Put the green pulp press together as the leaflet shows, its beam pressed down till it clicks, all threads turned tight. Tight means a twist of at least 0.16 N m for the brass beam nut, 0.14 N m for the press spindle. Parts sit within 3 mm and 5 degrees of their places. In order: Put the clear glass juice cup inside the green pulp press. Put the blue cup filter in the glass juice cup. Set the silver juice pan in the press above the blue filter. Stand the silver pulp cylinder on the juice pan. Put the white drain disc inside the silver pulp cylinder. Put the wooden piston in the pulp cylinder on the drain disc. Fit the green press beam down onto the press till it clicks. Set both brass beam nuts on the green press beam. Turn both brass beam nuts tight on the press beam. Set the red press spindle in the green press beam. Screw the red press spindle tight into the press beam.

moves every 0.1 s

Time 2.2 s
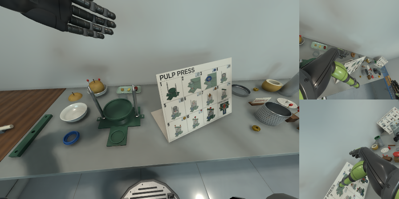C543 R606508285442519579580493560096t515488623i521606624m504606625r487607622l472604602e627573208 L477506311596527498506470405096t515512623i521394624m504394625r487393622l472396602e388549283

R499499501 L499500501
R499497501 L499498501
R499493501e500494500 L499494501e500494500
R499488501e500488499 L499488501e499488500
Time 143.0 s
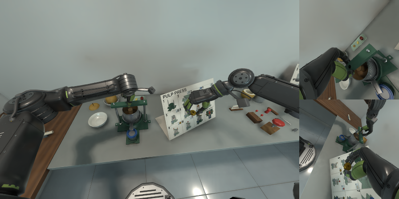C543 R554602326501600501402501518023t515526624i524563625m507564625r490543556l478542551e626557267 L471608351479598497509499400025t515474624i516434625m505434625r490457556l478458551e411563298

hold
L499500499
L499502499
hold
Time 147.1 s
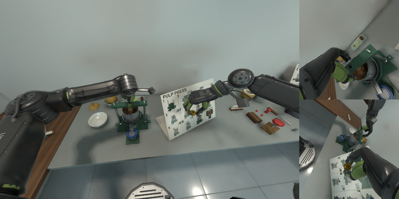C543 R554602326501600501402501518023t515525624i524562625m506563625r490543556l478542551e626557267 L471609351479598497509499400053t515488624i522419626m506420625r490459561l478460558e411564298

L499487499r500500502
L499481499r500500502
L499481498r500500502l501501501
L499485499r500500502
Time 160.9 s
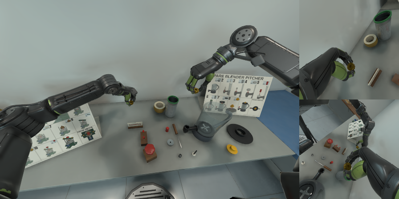C543 R553577339502600505401503484023t515526624i524563625m507564625r490543556l478542551e615549284 L470609355500600502465502406022t516474624i524436626m506437625r490457556l478458551e399572290

L472467473499503500500
L472466473
L472466474500502500500
L472467473500502500500
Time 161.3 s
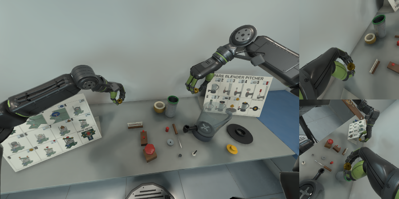C543 R553577339502600505401503483023t515526624i524563625m507564625r490543556l478542551e615549285 L458595344500600502462502408022t516474624i524436626m506438625r490457556l478458551e387566280

L472467474499502500500
L473468475499502500500t500486496
L475470476500502500500
L480476481500502500500
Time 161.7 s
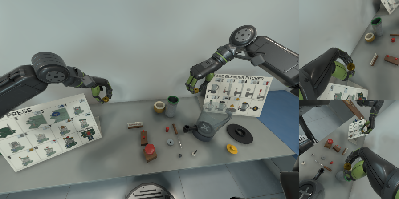C543 R553577339502600505401503484023t515526624i524563625m507564625r490543556l478542551e615549285 L447583333500600502459502409022t516474624i524436626m506437625r490457556l478458551e378561270

L486483487e492492486
L493491493e495494492
hold
hold
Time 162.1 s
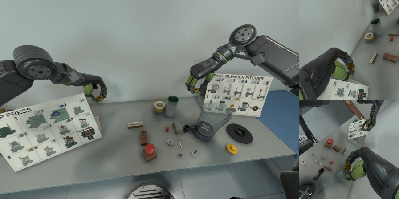C543 R553576339502600505401503484023t515526624i524563625m507564625r490543556l478542551e615549285 L444579331500600501458502409022t515474624i524436626m506437625r490457556l478458551e375558265

hold
hold
Li498509497m501505498
B500501500
B500505500
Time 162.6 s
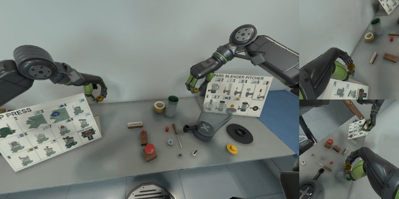C543 R553576339502600505401503484023t515526624i524563625m507564625r490543556l478542551e615549285 L444579331500600501458501409022t515474624i524437625m507437625r490457556l478458551e375558266

B500510500
B500515500
B500520500
B499526501
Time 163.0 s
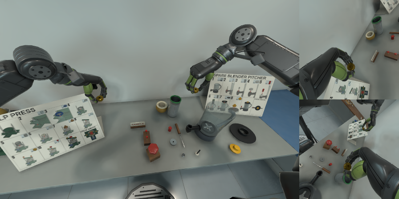C543 R553576339502600505401502484023t515526624i524563625m507564625r490543556l478542551e614549285 L444579331500600501458501409022t515474624i524437625m507437625r490457556l478458551e374558265

B499531501
R498498498 B500535500
B500538500
B499542501
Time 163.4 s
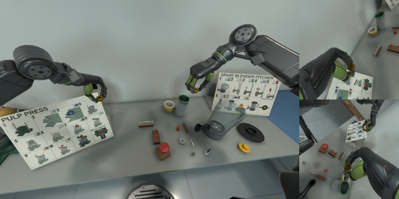C543 R553576339502600505401503484023t515526624i524563625m507564625r490543556l478542551e614549285 L444579331500600501458501409022t515474624i524437625m507437625r490457556l478458551e375558266

B499547501
B500551501
B500554501
B499557501
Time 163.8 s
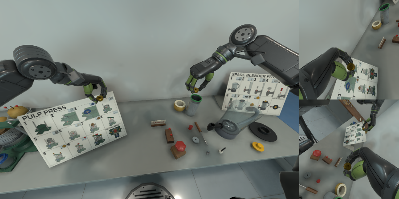C543 R553576339502600505401503484023t515526624i524563625m507564625r490543556l478542551e614549285 L444579331500600501458501409022t515474624i524437625m507437625r490457556l478458551e375558266

B499560501
B499562501
B499564501
B499565501
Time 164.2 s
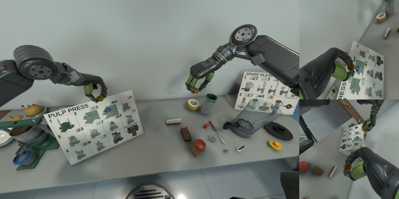C543 R553576339502600505401503484023t515526624i524563625m507564625r490543556l478542551e614549285 L444579331500600501458501409022t515474624i524437625m507437625r490457556l478458551e375558266

Rt501513497m499491496 B499566501
B499567501
B499568501
B499567501
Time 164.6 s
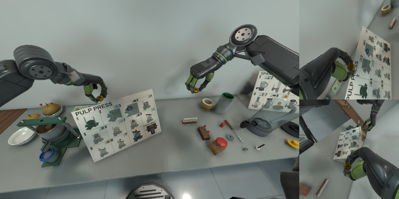C543 R553576339502600505401503484023t516526624i524563625m506563624r490543556l478542551e611549284 L444579331500600501458501409022t515474624i524437625m507437625r490457556l478458551e372558265

Lt502486497m499505499 B499567501
Rt500509498i499497499m500494498 B500566501
B500565501
L500499499 B499563501
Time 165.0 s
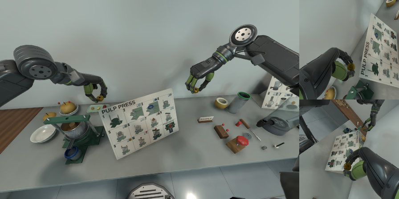C543 R553576339502600505401503484023t516525624i524563625m506563625r490543556l478542551e615549285 L444579331500600501458501409022t516474624i524437625m506437626r490457556l478458551e376558266

Rt499509498 B499562501
B499559501
B499556501
B500553500
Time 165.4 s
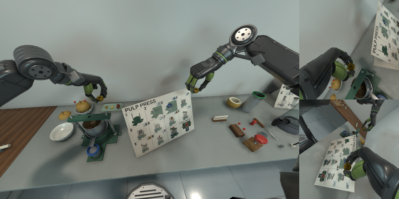C543 R553576339502600505401503484023t516525624i524563625m506564625r490543556l478542551e615549285 L444579331500600501458501409022t516474624i524437625m506437626r490457556l478458551e376558266

B500549500
B499546501
B499542501
B500538501
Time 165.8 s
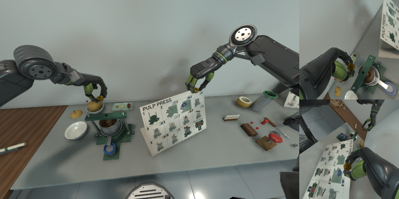C543 R553576339502600505401503484023t516525624i524563625m506564625r490543556l478542551e615549285 L444579331500600501458501409022t516474624i524437625m506437626r490457556l478458551e376558265

B500533500
B499529500
B499524500
B500519501
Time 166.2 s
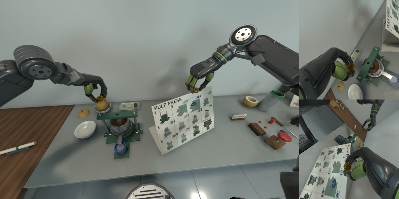C543 R553576339502600505401503484023t516525624i524563625m506564625r490543556l478542551e616549285 L444579331500600501458501409022t516474624i524437625m506437626r490457556l478458551e376558266

B500514501
B500509500
hold
hold
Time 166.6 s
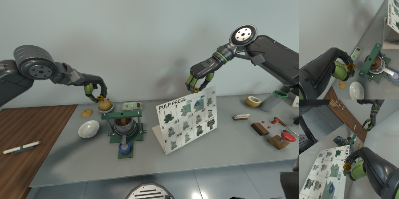C543 R554576339502600505401503484023t516525624i524563625m506564625r490543556l478542551e616549285 L444579331501600501458501409022t516474624i524437625m506437626r490457556l478458551e376558266

hold
hold
hold
hold
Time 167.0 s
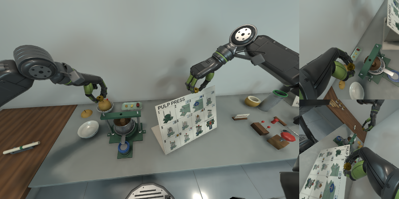C543 R553576339502600505401503484023t516525624i524563625m506564625r490543556l478542551e614549285 L444579331500600501458501409022t516474624i524437625m506437626r490457556l478458551e375558266

hold
Lt500486497
Rt498509498m500494498
hold
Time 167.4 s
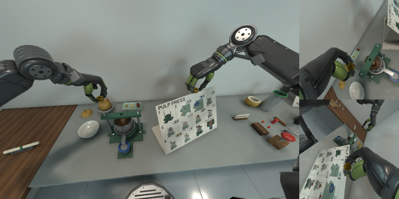C543 R553576339502600505401503484023t515525624i524563625m506564625r490543556l478542551e615549285 L444579331500600501458501409022t515475624i524437625m506437626r490457556l478458551e376558266

L499500498
R503499497499500500500 L495507497500500499500
R505499495498501500500 L490517495500500498500
R504499496 L490530495499501498500
